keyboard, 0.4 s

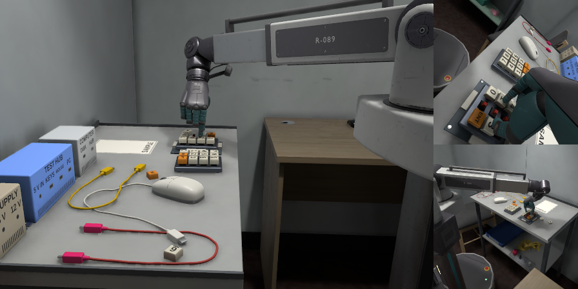R -39 294 1093, 1 100 10, -6 10 -99, 14, tips 15 24 121, 15 71 123, 6 36 86, -9 32 79, -18 32 70. Base. Camera 350, 0 29 96, 100 -2 0

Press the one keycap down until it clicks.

> f8 s1 index 0 2 0 middle 0 1 1
